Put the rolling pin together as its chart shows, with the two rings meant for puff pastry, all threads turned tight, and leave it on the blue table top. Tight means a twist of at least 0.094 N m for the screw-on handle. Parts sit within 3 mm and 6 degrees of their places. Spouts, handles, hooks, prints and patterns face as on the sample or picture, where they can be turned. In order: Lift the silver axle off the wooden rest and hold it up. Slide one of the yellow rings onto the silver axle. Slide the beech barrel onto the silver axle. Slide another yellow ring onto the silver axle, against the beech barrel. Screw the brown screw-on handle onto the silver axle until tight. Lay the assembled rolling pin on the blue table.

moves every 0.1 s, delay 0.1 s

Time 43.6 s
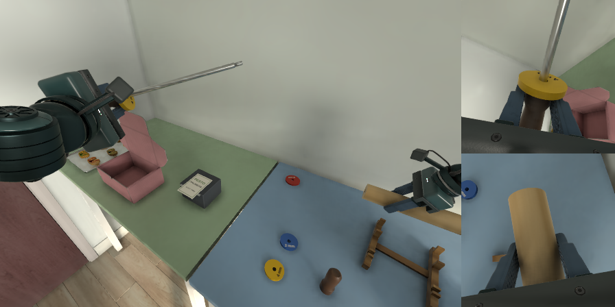C534 R607606344462586534558493581047e628545251 L439532346494510599525596491032e375511261 E494534

R466459508502492497500
R465460508503491497500
R466460508503491496500e496503520
R466460508502491496500e494502524
R466459508502491497500e492500527
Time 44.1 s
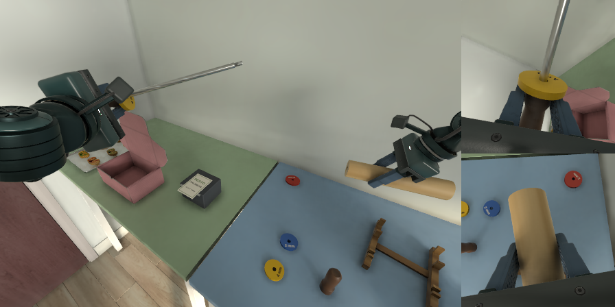C534 R589585348463587532544486589047e626547258 L439532346494510599525596491032e375511261 E494534

R465460507502491497500e489501530
R466459507502492497500
R466460508502492497500
R466460508503492497500
R466460508503491497500
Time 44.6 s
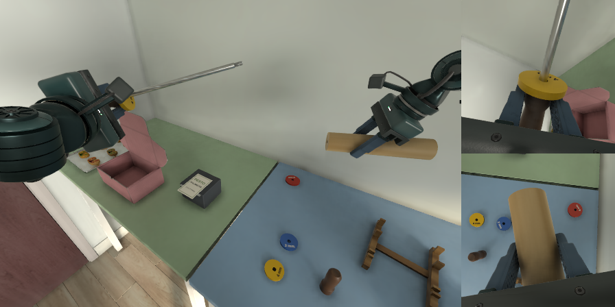C534 R571564352463588529529481594047e620547274 L439532346494510599525596491032e375511261 E494534

R466459508502491496500
R466459508502491496500
R466460508503492496500
R466460507503492497500
R466459507502491497500e468471524
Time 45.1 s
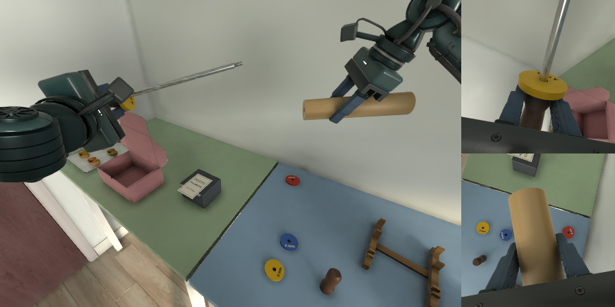C534 R552542356464589527512475596047e606539293 L439533346494510599525596491032e375511261 E494534

R466460508502491497500e469464517
R467461507503492497500e470461512
R469463506503493497500e469464509
R469464506503493497500e465465508
R468466506502493497500e463465504
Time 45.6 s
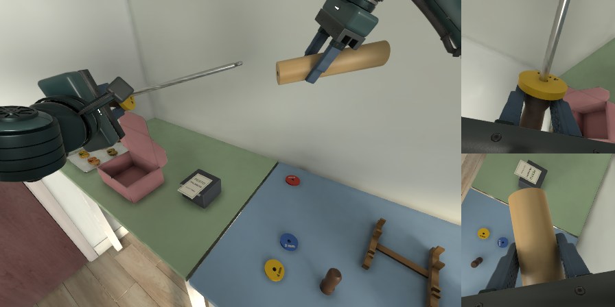C534 R535522360465590525495472596047e590521302 L439532346494510599525596491032e375511261 E494534

R469474502502494497500e468472502
R471484498502496498500e476483501
R476495495501498499500
R481501494
R486503494
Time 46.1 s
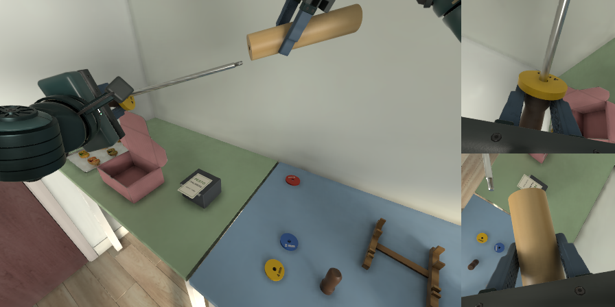C534 R519511361466591524485469594047e575509304 L439532346494510599525596491032e375511261 E494534

R491502496
R496500497
hold
R500499499
hold
